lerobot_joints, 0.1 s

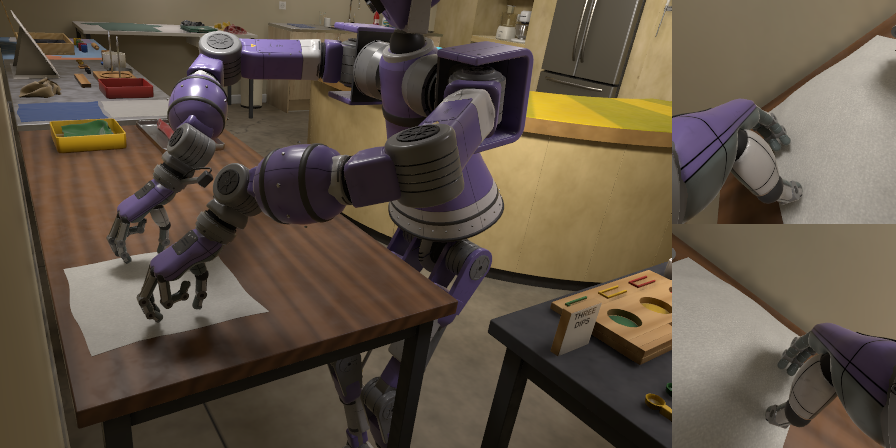R joints 112 26 -117 90 49 -53 86, 587 -72 906, 0 0 -100, 100 1 0, 50, tips 15 15 124, 24 79 125, 7 79 126, -10 40 66. L joints 103 39 -104 94 44 -56 75, 584 139 907, 0 0 -100, -100 -1 0, 50, tips 15 -15 124, 24 -79 125, 6 -80 125, -10 -40 66. Torso joints 469. Base. Camera 780 883 1409, -50 -76 -41, -85 52 8
{"right_j1.pos": 112.3, "right_j2.pos": 26.2, "right_j3.pos": -116.9, "right_j4.pos": 90.5, "right_j5.pos": 48.6, "right_j6.pos": -53.1, "right_j7.pos": 86.2, "right_grip.pos": 52, "right_thumb_x.pos": 14.6, "right_thumb_y.pos": 14.6, "right_thumb_z.pos": 124.3, "right_index_x.pos": 24.0, "right_index_y.pos": 79.2, "right_index_z.pos": 125.1, "right_middle_x.pos": 6.5, "right_middle_y.pos": 79.2, "right_middle_z.pos": 125.7, "right_ring_x.pos": -9.9, "right_ring_y.pos": 39.8, "right_ring_z.pos": 66.1, "left_j1.pos": 103.4, "left_j2.pos": 39.1, "left_j3.pos": -103.7, "left_j4.pos": 94.4, "left_j5.pos": 44.4, "left_j6.pos": -56.4, "left_j7.pos": 75.0, "left_grip.pos": 52, "left_thumb_x.pos": 14.6, "left_thumb_y.pos": -14.7, "left_thumb_z.pos": 124.2, "left_index_x.pos": 24.2, "left_index_y.pos": -79.2, "left_index_z.pos": 125.2, "left_middle_x.pos": 6.5, "left_middle_y.pos": -79.7, "left_middle_z.pos": 125.1, "left_ring_x.pos": -9.8, "left_ring_y.pos": -40.1, "left_ring_z.pos": 65.9, "t1.pos": 469.2, "forward.pos": 0.0, "left.pos": 0.0, "turn_left.pos": 0.0}

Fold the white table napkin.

{"right_j1.pos": 112.0, "right_j2.pos": 26.1, "right_j3.pos": -116.9, "right_j4.pos": 90.3, "right_j5.pos": 48.3, "right_j6.pos": -53.1, "right_j7.pos": 86.3, "right_grip.pos": 52, "right_thumb_x.pos": 14.8, "right_thumb_y.pos": 14.4, "right_thumb_z.pos": 124.3, "right_index_x.pos": 24.0, "right_index_y.pos": 79.3, "right_index_z.pos": 125.1, "right_middle_x.pos": 6.5, "right_middle_y.pos": 79.3, "right_middle_z.pos": 125.6, "right_ring_x.pos": -9.9, "right_ring_y.pos": 39.4, "right_ring_z.pos": 65.4, "left_j1.pos": 103.1, "left_j2.pos": 39.0, "left_j3.pos": -103.7, "left_j4.pos": 94.3, "left_j5.pos": 44.1, "left_j6.pos": -56.2, "left_j7.pos": 75.1, "left_grip.pos": 52, "left_thumb_x.pos": 14.7, "left_thumb_y.pos": -14.5, "left_thumb_z.pos": 124.2, "left_index_x.pos": 24.1, "left_index_y.pos": -79.4, "left_index_z.pos": 125.2, "left_middle_x.pos": 6.5, "left_middle_y.pos": -79.7, "left_middle_z.pos": 125.0, "left_ring_x.pos": -9.8, "left_ring_y.pos": -40.1, "left_ring_z.pos": 65.9, "t1.pos": 469.2, "forward.pos": 0.0, "left.pos": -0.1, "turn_left.pos": 0.0}
